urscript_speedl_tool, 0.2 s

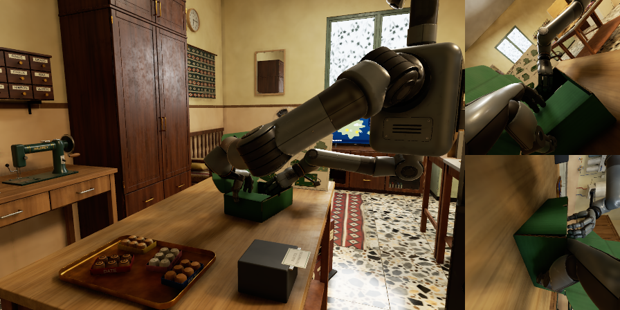R 169 367 1252, -56 67 48, -67 -3 -75, 4, tips 15 42 123, 25 61 122, 6 63 123, -14 64 121. L 33 316 1072, 6 94 34, -56 31 -77, 59, tips 17 -9 123, 27 -84 124, 6 -83 125, -16 -83 121. Camera 400, 0 15 99, 100 1 0

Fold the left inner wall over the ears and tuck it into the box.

speedl(in_tool([0.000, 0.000, 0.000, 0.00, 0.00, 0.00]), a=5) # right
rq_move(254) # right
set_thumb([0.000, 0.000, 0.000]) # right
set_index([0.000, 0.000, 0.000]) # right
set_middle([0.000, 0.000, 0.000]) # right
set_ring([0.000, 0.000, 0.000]) # right
speedl(in_tool([0.004, 0.000, 0.025, -0.14, -0.02, 0.03]), a=5) # left
rq_move(105) # left
set_thumb([0.000, 0.000, 0.000]) # left
set_index([0.002, 0.005, 0.005]) # left
set_middle([0.000, 0.000, 0.000]) # left
set_ring([0.000, 0.000, 0.000]) # left
